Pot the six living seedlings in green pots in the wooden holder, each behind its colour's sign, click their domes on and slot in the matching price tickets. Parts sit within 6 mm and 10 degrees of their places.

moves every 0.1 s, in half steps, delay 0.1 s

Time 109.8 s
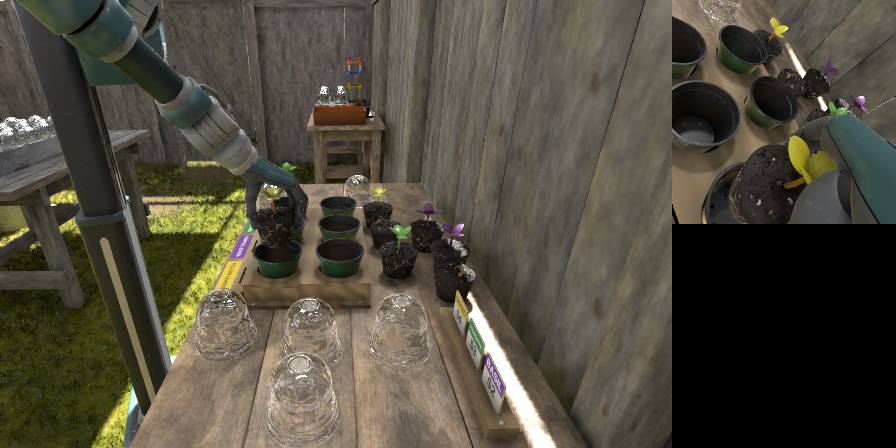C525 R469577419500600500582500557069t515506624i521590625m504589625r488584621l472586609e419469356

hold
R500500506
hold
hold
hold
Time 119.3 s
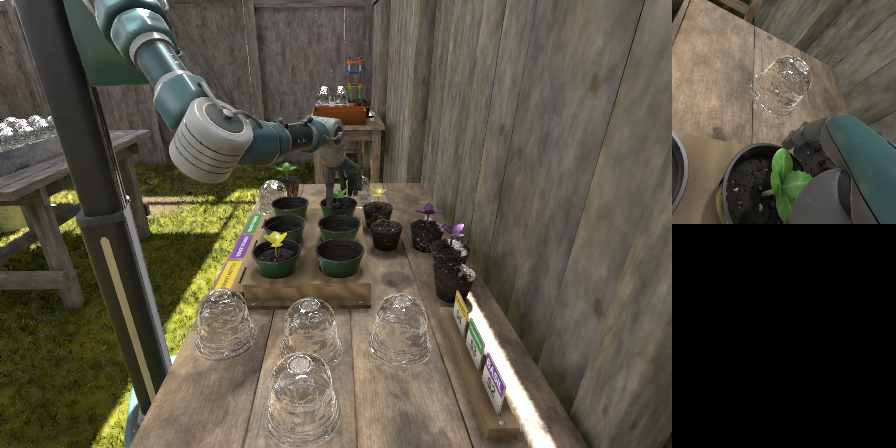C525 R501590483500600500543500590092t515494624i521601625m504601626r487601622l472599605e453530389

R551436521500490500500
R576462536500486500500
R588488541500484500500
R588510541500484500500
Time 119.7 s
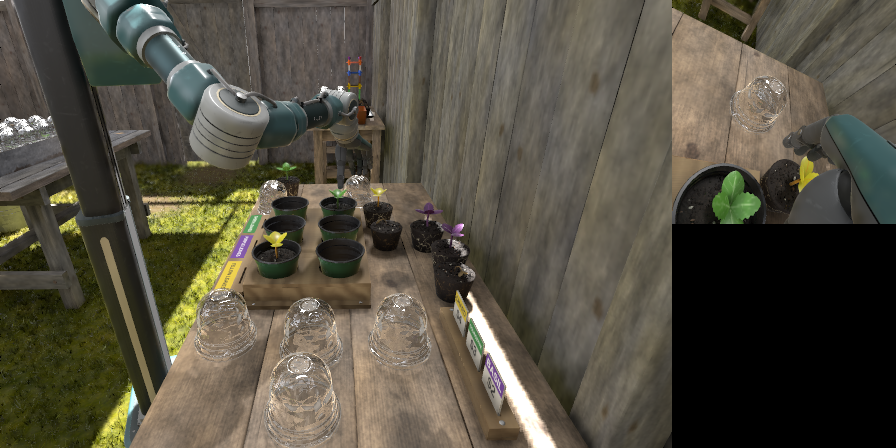C525 R508578486500600500538500592096t515490624i521602625m504603626r487604622l472603603e461526393

R582518536500486498500
R560528527500490498500
R537532518500494498500
R515524509
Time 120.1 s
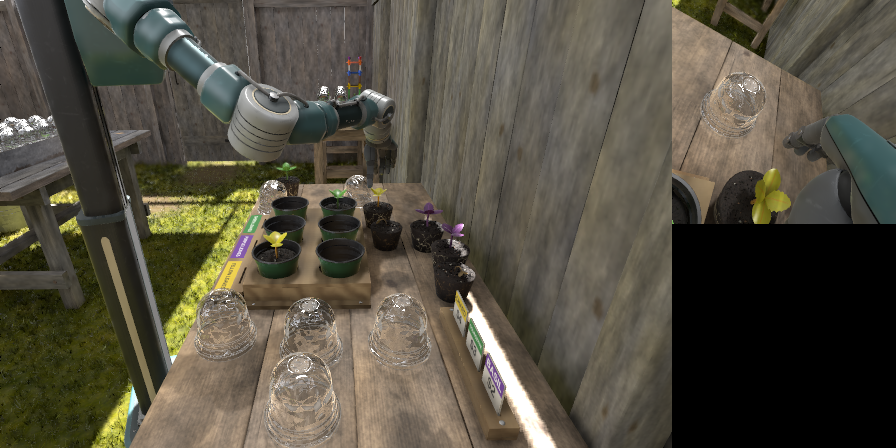C525 R527581494499600500527500596096t515490624i521602626m504603626r487604622l472603603e469527408

hold
R498500500
hold
hold
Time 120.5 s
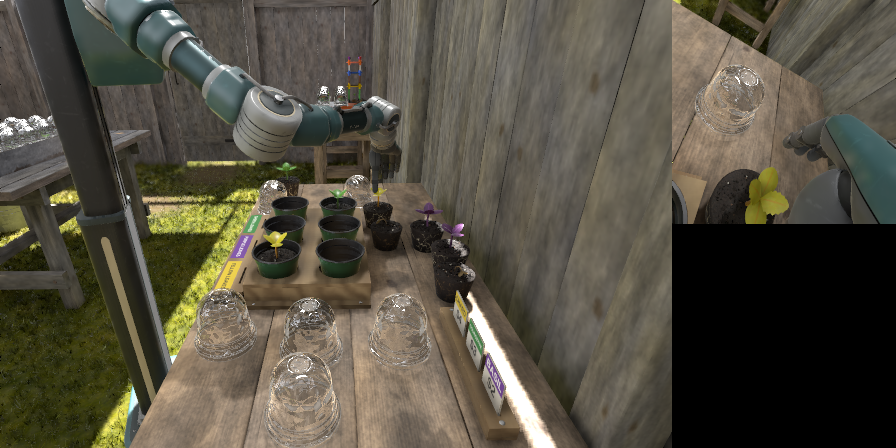C525 R529585495500600500526500597096t515490624i521602626m504603626r487604622l472603603e470528411

hold
R496524500
R494552498
R494574498
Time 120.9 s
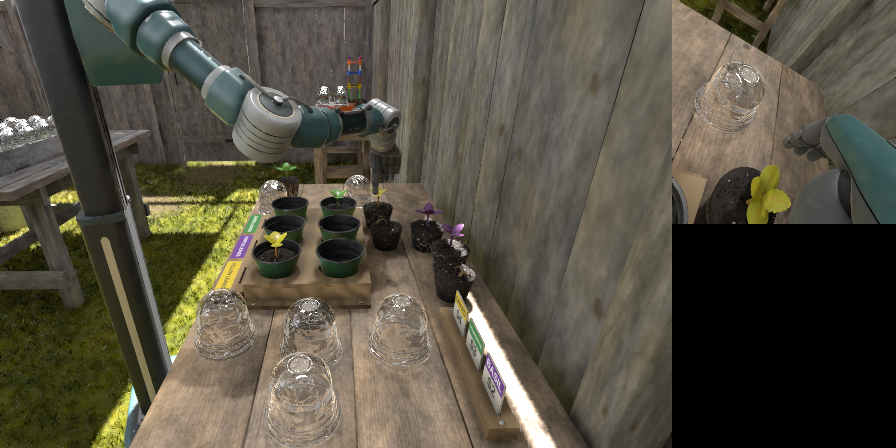C525 R529588495500600500526500597096t515490624i521602626m504603626r487604622l472603603e469529411

R498574500t500505501i500499500m500498500r500498500l500498501
R498566500t500511501i500494500m500493500r500493500l500494503
R496552500t500514501i500492500m500489500r500489500l500492504
R496530500t500511500i500500499m500489500r500489500l500496502
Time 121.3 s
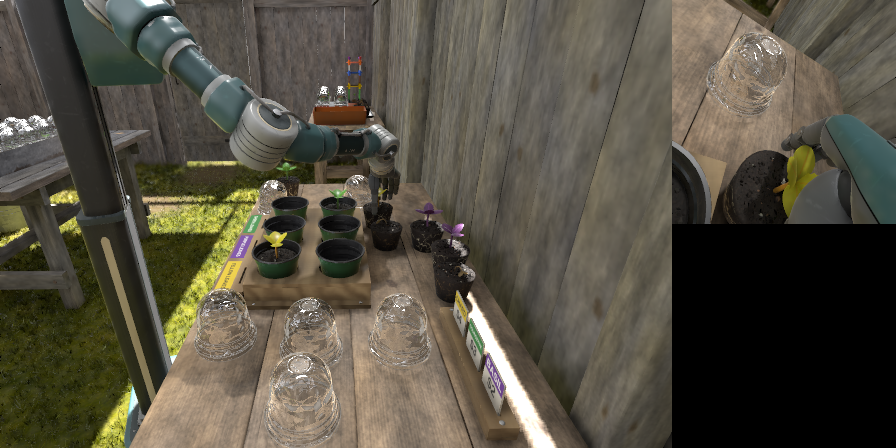C525 R529602495500600500526500597084t515499625i521596627m504599626r487599622l472599605e467534416

Rt500503500i500509499m500490500r500491500l500496502
Rt500497500m500495500r500496500l500496502
Rt500502500i500495501m500502500r500499500
Rt500509500i500488502
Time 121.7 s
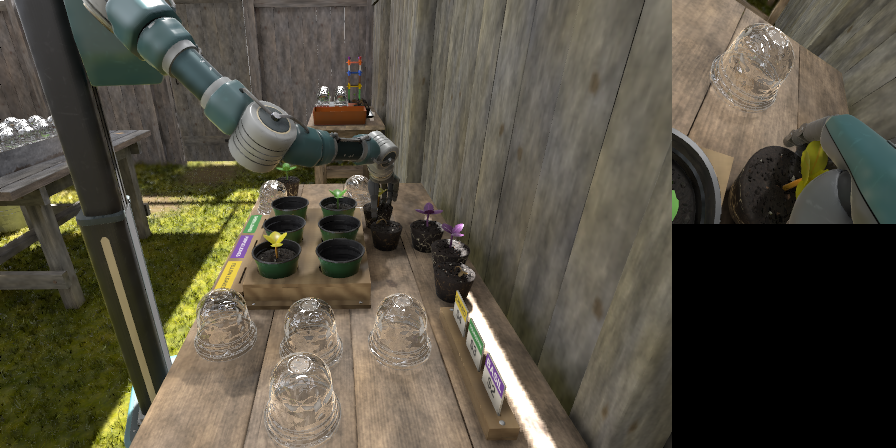C525 R528604495500600500526500597080t515502625i521603625m504589626r487589622l472592608e466535417

Ri500492501m500500499
Rt500508500i500498500
Rm500498500
Rt500507500i500499500m500498500l501499500
hold
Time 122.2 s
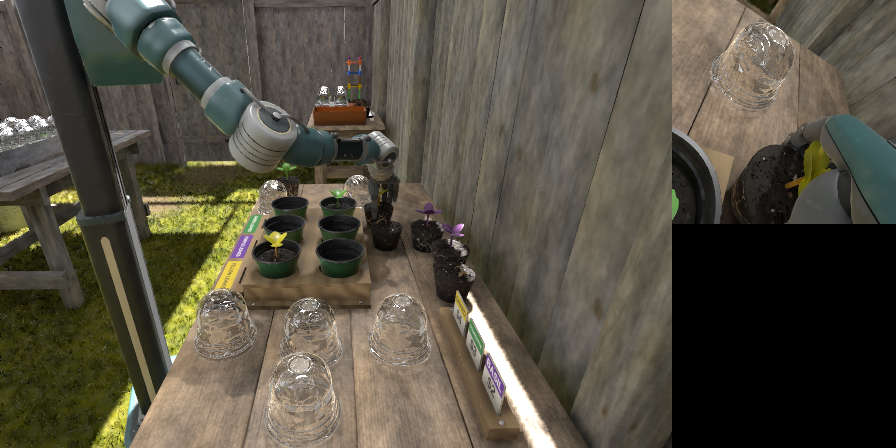C525 R528604495500600500526500597071t515507625i521595626m504591625r487589622l472591608e466535417

Rm500497500r500499500
hold
R498496500
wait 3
R496466500
R494432498500502500500
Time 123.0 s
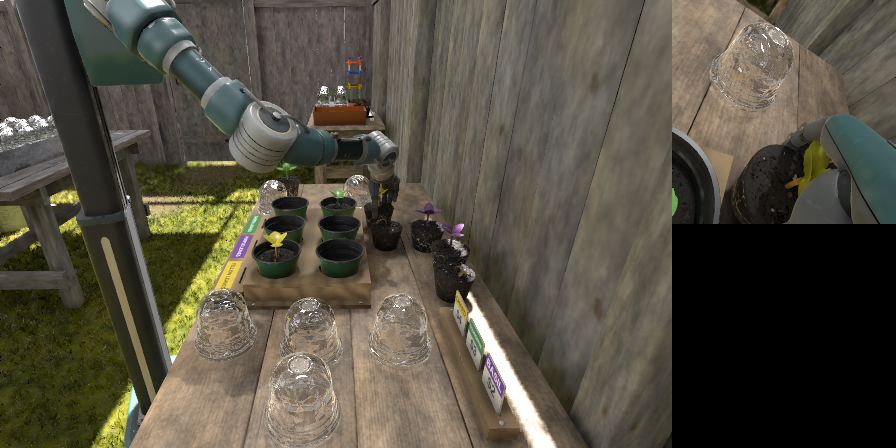C525 R528604495500600500526500597071t515507625i521594626m504591625r487588622l473591608e466535417

R491404486500506498500
R484400473500510500500e503460440
R477404453500514500500
R473416437500520502500
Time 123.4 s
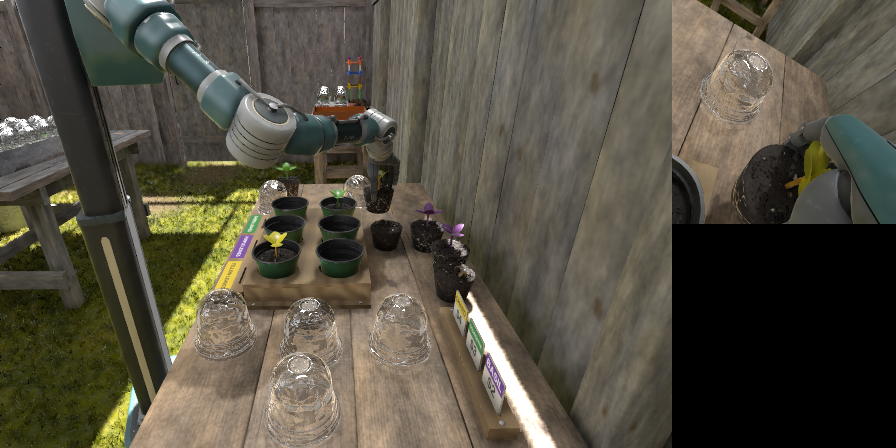C525 R528591493501600500529500596071t515507625i521594626m504591625r487588622l473591608e467530408

R466436420500526502500
R463450412500530502500
R459466404500530500500
R459476402500532500500
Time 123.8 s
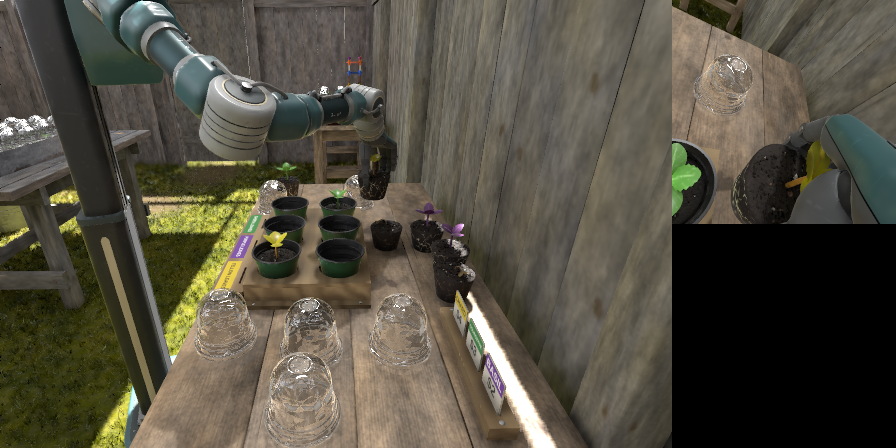C525 R522575477500600500546500589070t515508625i521594626m504592625r487588622l473591608e461522390

R458488400500534502500
R461494402500534502500
R460500400498534502500
R460500400498534502500
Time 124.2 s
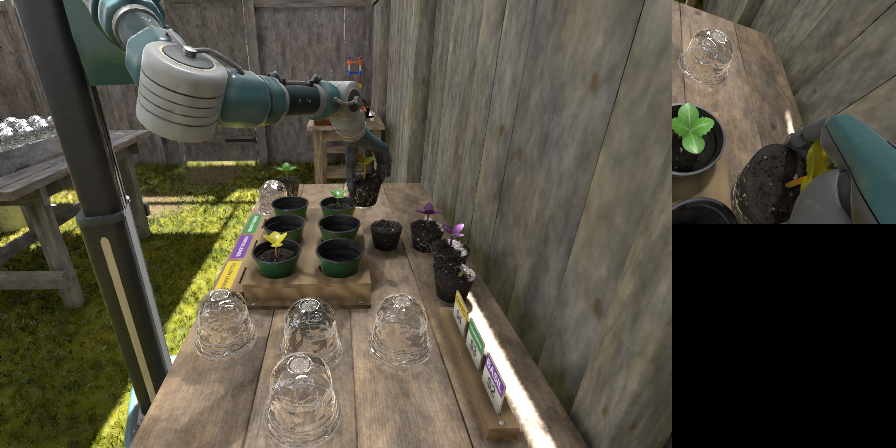C525 R514572456500600501565499576070t515508625i521594626m504592625r487588622l473591608e449510373

R458502400500534502500
R459504402500534500500
R459508406500532502500
R461510414500530502500
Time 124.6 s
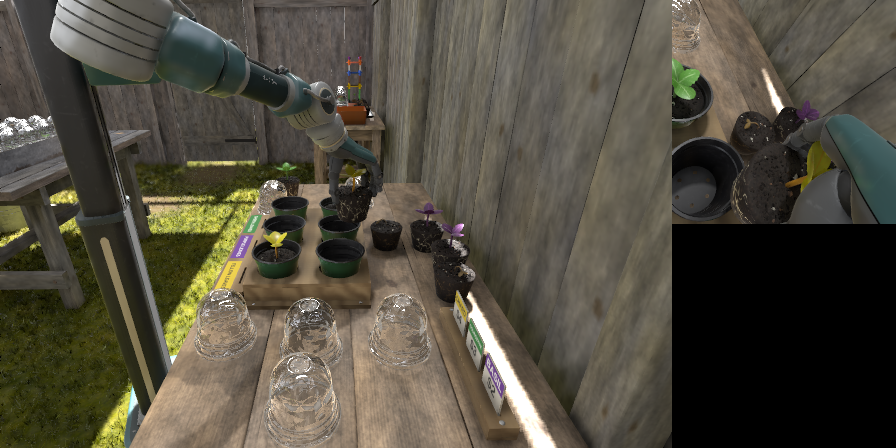C525 R508572438500600500579500561070t515508625i521594626m504592625r487588622l473591608e440489362

R470518430500524502500
R477522449500518502500
R486516473
R493506490500504500500
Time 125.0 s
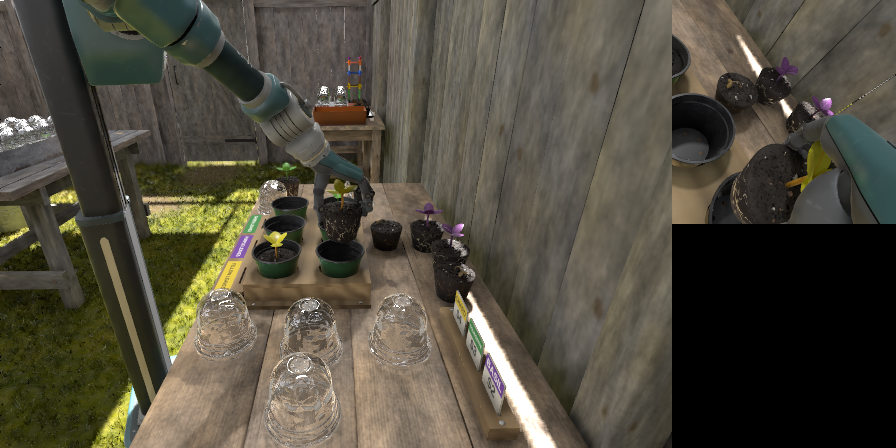C525 R501575420500600500590500544070t515508625i521594626m504592625r487588622l473591608e438474361

hold
hold
hold
R498530500
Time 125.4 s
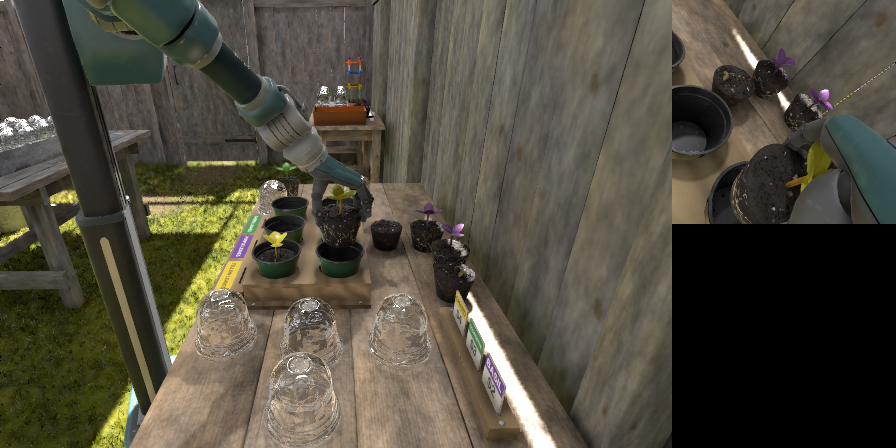C525 R501576419500600500591500542070t515508625i521594626m504592625r487588622l473591608e438474361

R500562498t500504500i500499500l500499500
R500578498t500501500m500499500l500499500
R502564498t500499500i500501500m500501500r500501500l500501500
R498538500t500499500i500502500r500502500l500503500
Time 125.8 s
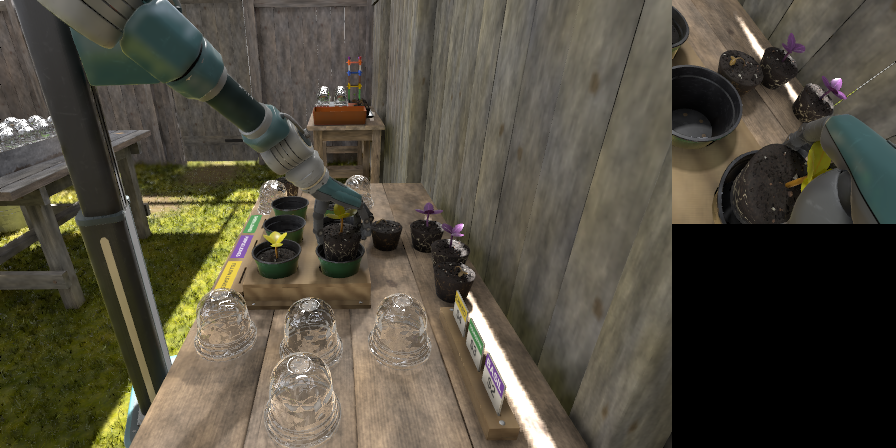C525 R501588418500600500591500542070t515507625i521593626m504592625r487588622l473590608e438483361

Rt500498500i500503500m500502500r500503500l501500500
Rt500498500i500503500m500502500r500503500l500502499
Rt500492500i500506500m500506500r500507500l499507497
Rt500489500i500506499r500509500l499508497
